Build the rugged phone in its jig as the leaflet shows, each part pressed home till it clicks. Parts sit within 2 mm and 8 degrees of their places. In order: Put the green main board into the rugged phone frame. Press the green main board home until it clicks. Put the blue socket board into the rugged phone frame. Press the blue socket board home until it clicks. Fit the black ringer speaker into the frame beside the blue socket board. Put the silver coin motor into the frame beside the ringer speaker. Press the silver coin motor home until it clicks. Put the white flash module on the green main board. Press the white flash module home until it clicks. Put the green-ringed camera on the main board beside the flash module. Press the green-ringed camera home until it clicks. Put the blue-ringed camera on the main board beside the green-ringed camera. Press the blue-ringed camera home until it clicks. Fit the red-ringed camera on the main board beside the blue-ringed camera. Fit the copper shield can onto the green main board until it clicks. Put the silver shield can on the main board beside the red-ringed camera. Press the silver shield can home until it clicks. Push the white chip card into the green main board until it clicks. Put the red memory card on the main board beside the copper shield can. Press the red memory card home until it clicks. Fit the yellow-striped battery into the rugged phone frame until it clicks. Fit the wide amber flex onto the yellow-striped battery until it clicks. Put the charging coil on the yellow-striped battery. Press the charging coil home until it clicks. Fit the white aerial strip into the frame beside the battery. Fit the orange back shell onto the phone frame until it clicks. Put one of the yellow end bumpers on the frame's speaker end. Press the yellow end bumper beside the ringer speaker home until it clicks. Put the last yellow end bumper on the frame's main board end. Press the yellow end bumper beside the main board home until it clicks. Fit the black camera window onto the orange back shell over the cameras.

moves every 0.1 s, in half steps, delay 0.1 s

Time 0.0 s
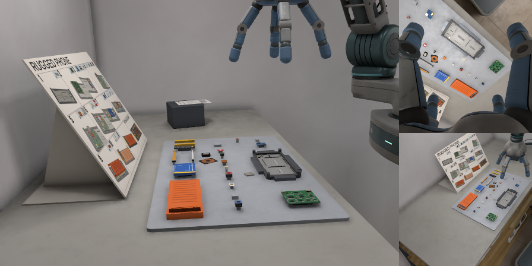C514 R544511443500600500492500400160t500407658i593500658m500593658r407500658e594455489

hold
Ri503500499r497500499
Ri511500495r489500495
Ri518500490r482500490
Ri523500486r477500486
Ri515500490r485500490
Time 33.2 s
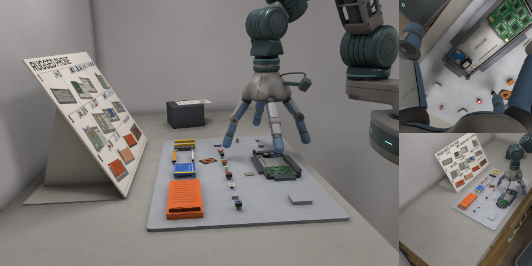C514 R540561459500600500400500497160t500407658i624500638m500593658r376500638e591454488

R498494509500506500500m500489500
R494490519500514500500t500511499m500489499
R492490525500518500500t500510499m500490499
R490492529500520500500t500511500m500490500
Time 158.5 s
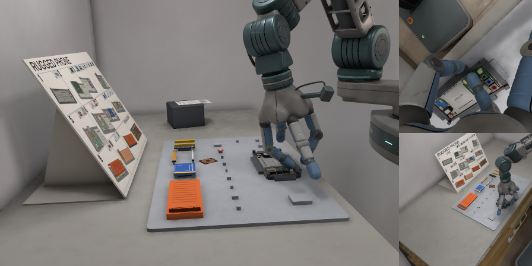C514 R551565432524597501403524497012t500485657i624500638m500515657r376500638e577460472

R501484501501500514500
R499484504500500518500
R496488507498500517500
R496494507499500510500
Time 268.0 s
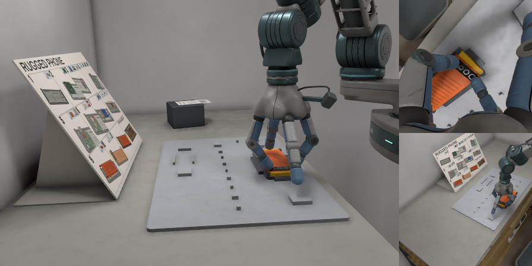C514 R542565428500600499400500497035t500472656i612500648m500526656r389500648e583460471

R501494501t500488502i506500496m500512502r494500496
R501488501t500477502i511500492m500524502r489500492
R500482500t500476501i511500491m500526501r489500491
R500472500
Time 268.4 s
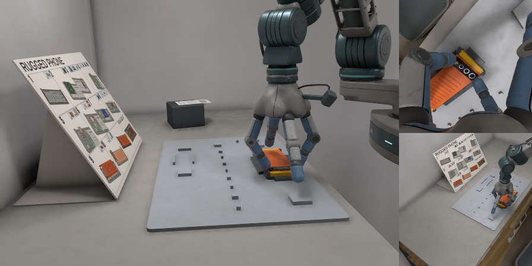C514 R542564428500600500400500497056t500461658i617500644m500536657r383500644e584459472

R500458500
R508436499
R516416500
R524398500
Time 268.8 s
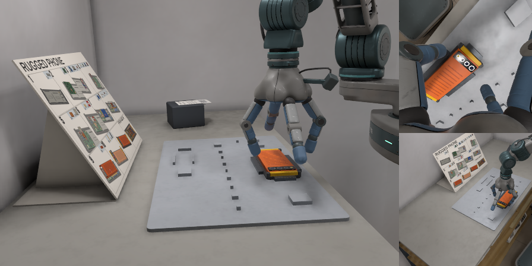C514 R543554428500600499400500497089t500446658i624500638m500554658r376500639e587456474

R526390501
R526394501
R524408500
R518432500
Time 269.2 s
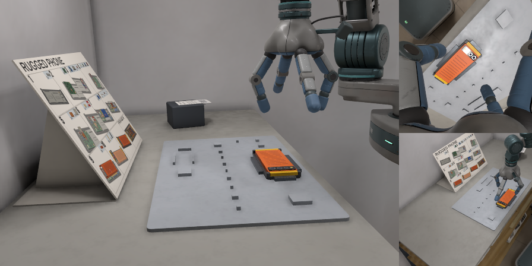C514 R547535428500600499400500497090t500446658i624500638m500554658r376500638e595450481

R510456501
R504478501
hold
hold
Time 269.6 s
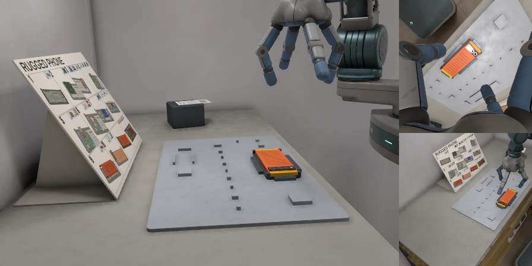C514 R551521428500600499400500497090t500446658i624500638m500554658r376500638e597448483

hold
hold
hold
hold
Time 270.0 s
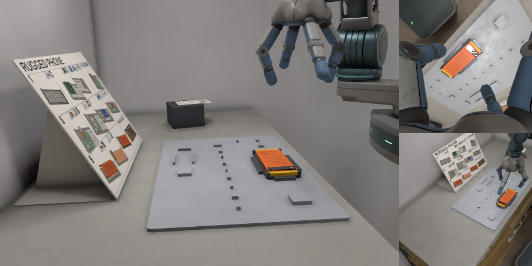C514 R551521428500600500400500497090t500446658i624500638m500554658r376500638e597448483

hold
hold
hold
hold
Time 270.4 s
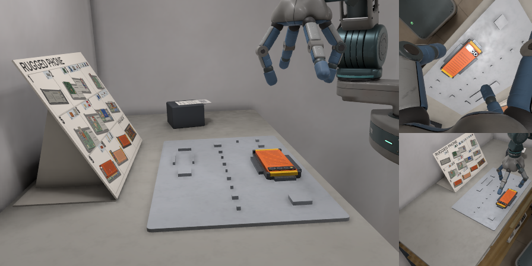C514 R551521428500600500400500497090t500446658i624500638m500554658r376500638e597448483

done
